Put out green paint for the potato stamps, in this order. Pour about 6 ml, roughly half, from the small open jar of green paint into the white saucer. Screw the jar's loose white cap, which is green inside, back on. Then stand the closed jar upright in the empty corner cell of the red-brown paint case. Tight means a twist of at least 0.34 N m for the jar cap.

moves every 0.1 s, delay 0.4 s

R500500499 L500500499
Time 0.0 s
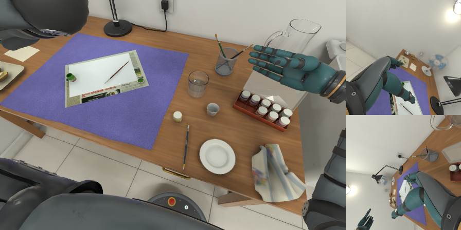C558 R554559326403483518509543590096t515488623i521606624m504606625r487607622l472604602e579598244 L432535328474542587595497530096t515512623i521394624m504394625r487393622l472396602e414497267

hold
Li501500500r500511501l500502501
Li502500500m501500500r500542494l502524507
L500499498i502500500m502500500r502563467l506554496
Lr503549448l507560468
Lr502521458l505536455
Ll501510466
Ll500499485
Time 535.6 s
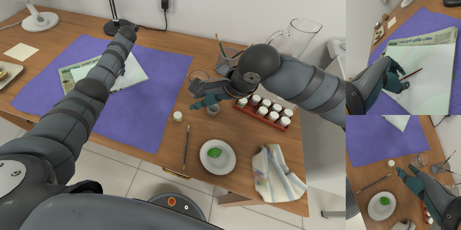C558 R530599306513593467474536590048t569588587i535646593m506655600r477648593l451624582e588555267 L437625382501600499597499476012t515472625i515435625m506456574r490460566l479461559e449575309

L498500500500502500500
L497500501500502500500
L498501500
L500503499
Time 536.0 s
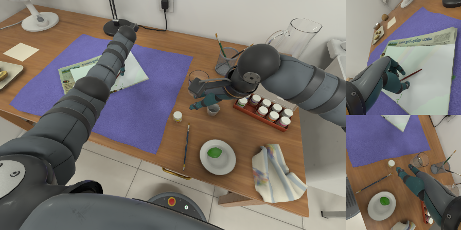C558 R530599306513593467474536590048t569588587i535646593m506655600r477648593l451624582e588555267 L437625383501600499597499475012t515472625i515435625m506456574r490460566l479461559e449574309

L501504497
L501503497
L500502497
L501501497
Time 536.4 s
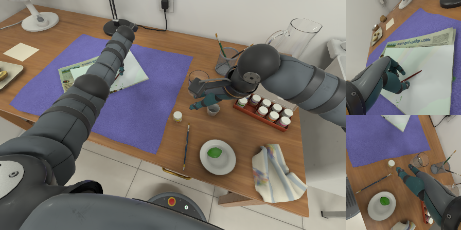C558 R530599306513593467474536590048t569588587i535646593m506655600r477648593l451624582e588555267 L435626384501600499596499473012t515472625i515435625m506456574r490460566l479461559e450573309

L501500497
hold
hold
hold
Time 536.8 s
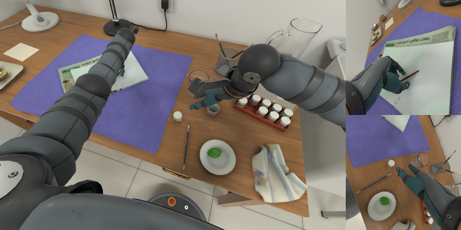C558 R530599306513593467474536590048t569588587i535646593m506655600r477648593l451624582e588555267 L435628384501600499596499473012t515472625i515435625m506456574r490460566l479461559e451572310

Lt500494499i500504500
hold
Lt500494500i501505500
Li501505500
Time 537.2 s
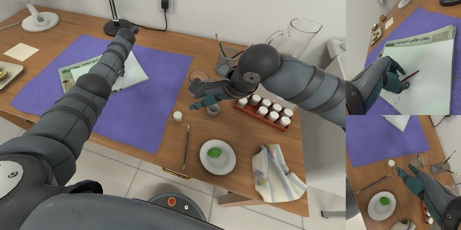C558 R530599306513593467474536590048t569588587i535646593m506655600r477648593l451624582e588555267 L435628384501600499596499473011t515472625i515435625m506456574r490460566l479461559e451572310

Lt500497500i501505500
Lt500495500i501506500
Li501506500
Lt500496500i501507500
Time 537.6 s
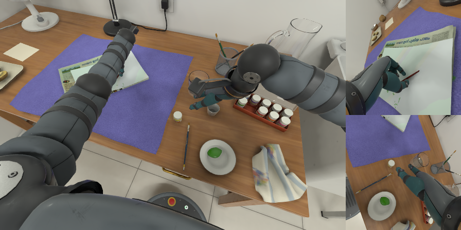C558 R530599306513593467474536590048t569588587i535646593m506655600r477648593l451624582e588555267 L435628384501600499596499473005t515467624i515438626m506456574r490460566l479461559e451572310

Lt500495500i501507499
Lt500496499i500507498
Lt500490497i501512496m500500497r500500497l500500498
hold
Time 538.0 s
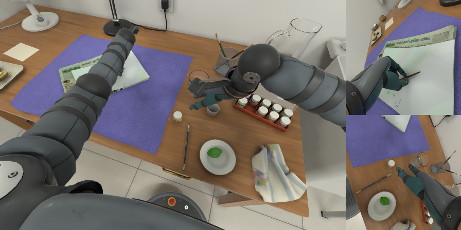C558 R530599306513593467474536590048t569588587i535646593m506655600r477648593l451624582e588555267 L435628384501600499596499473000t515462625i516443626m506456574r490460566l479461559e451572310

Lt501490497m500500497r500500497l501500497
Lm500500497r500500497
Lm500500497r500500497l501499498
Lm500500497r500500497l500500498
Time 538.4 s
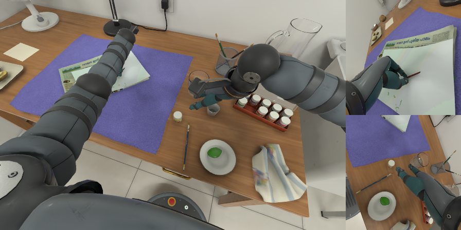C558 R530599306513593467474536590048t569588587i535646593m506655600r477648593l451624582e588555267 L435628384501600499596499473000t515461625i516445626m506456574r490460565l479461559e451572310

hold
Lm500500497r500499498l500499498
hold
hold
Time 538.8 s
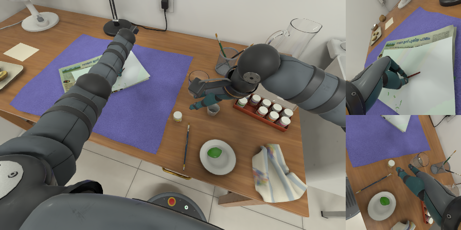C558 R530599306513593467474536590048t569588587i535646593m506655600r477648593l451624582e588555267 L435628384501600499596499473000t515461625i516446626m506456569r490460561l479461556e451572310

Lm500499498r499499499l500499499
hold
L500499496
L500498495
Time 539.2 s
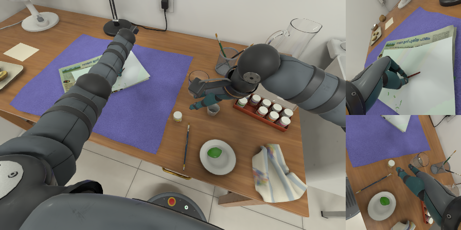C558 R530599306513593467474536590048t569588587i535646593m506655600r477648593l451624582e588555267 L435628384501600499596499473000t515461625i516446626m506456566r490459559l479460553e451572310

L499498492
L498498490
L497498489
L497498488e487507494
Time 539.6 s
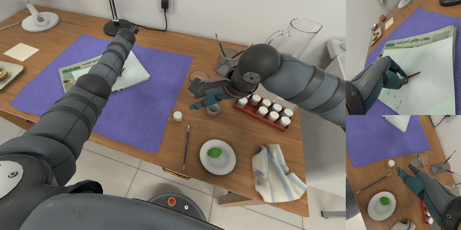C558 R530599306513593467474536590048t569588587i535646593m506655600r477648593l451624582e588555267 L435628384501600499596499473000t515461625i516446626m506455564r490458558l478459552e451573310

L497498488
L498498489
L499498491
L499498494
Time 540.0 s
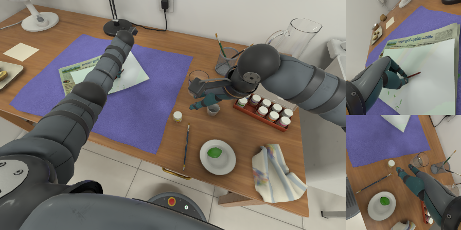C558 R530599306513593467474536590048t569588587i535646593m506655600r477648593l451624582e588555267 L435628381501600499596499473000t515461625i516446626m506455564r490458558l478459552e446577307

hold
hold
L501499498
hold
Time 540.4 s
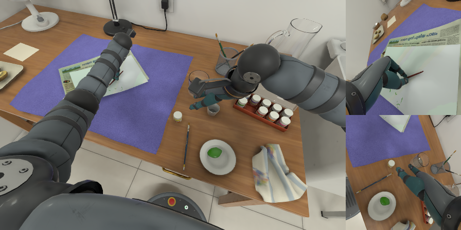C558 R530599306513593467474536590048t569588587i535646593m506655600r477648593l451624582e588555267 L434627377501600499596499473000t515461625i516446626m506455564r490458558l478459552e441581304

hold
L500499498
hold
hold
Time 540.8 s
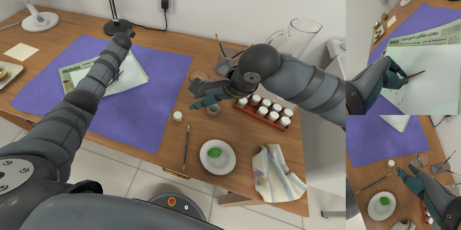C558 R530599306513593467474536590048t569588587i535646593m506655600r477648593l451624582e588555267 L433627377501600499596499473000t515461625i516446626m506455564r490458558l478459552e440581304

Re500493501
Re501483501
Re502480500
Re502480500
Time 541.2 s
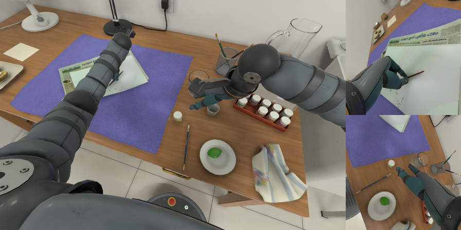C558 R530599306513593467474536590048t569588587i535646593m506655600r477648593l451624582e588555267 L433627377501600499596499473000t515461625i516446626m506455564r490458558l478459552e440581304

R499500499e500481500
R495503500502498501500e499490501
R489507501506496503500
R480514501509493505500
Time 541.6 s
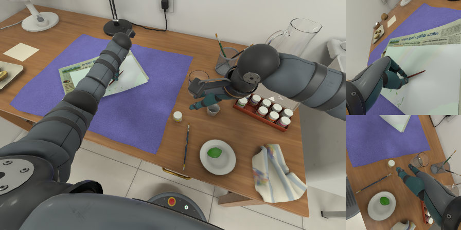C558 R530599306513593467474536590048t569588587i535646593m506655600r477648593l451624582e589549267 L433627377501600499596499473000t515461625i516446626m506455564r490458558l478459552e440581304

R473519502512491506500
R470520503514490506500
R470520503514490506500
R471520503513490507500
